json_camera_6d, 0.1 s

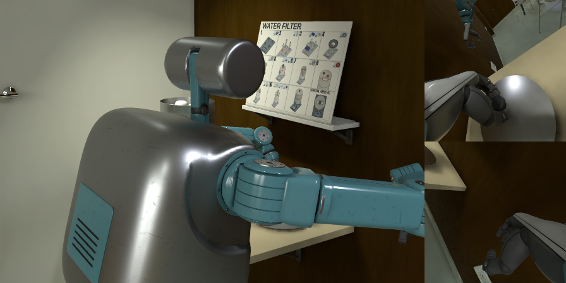R 506 258 1299, -1 97 23, 59 -18 79, 20, tips 16 23 106, 17 72 108, 6 43 74. L 220 202 1612, -2 97 24, -74 -18 65, 39, tips 15 -20 124, 24 -73 125, 6 -74 125. Base. Camera 618, 1 -97 -23
{"right": {"position": [0.506, 0.258, 1.299], "rotation": [-0.811, -0.138, 0.569, 0.586, -0.181, 0.790], "gripper": 0.020, "thumb": [0.016, 0.023, 0.106], "index": [0.017, 0.072, 0.108], "middle": [0.006, 0.043, 0.074]}, "left": {"position": [0.220, 0.202, 1.612], "rotation": [-0.669, 0.165, -0.724, -0.743, -0.176, 0.646], "gripper": 0.039, "thumb": [0.015, -0.020, 0.124], "index": [0.024, -0.073, 0.125], "middle": [0.006, -0.074, 0.125]}, "base": [0.000, 0.000, 0.000]}

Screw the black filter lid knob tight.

{"right": {"position": [0.506, 0.259, 1.299], "rotation": [-0.811, -0.137, 0.569, 0.586, -0.181, 0.790], "gripper": 0.020, "thumb": [0.016, 0.023, 0.106], "index": [0.017, 0.072, 0.108], "middle": [0.006, 0.044, 0.073]}, "left": {"position": [0.220, 0.199, 1.612], "rotation": [-0.326, 0.218, -0.920, -0.945, -0.091, 0.313], "gripper": 0.042, "thumb": [0.015, -0.018, 0.124], "index": [0.024, -0.074, 0.125], "middle": [0.006, -0.076, 0.125]}, "base": [0.000, 0.000, 0.000]}
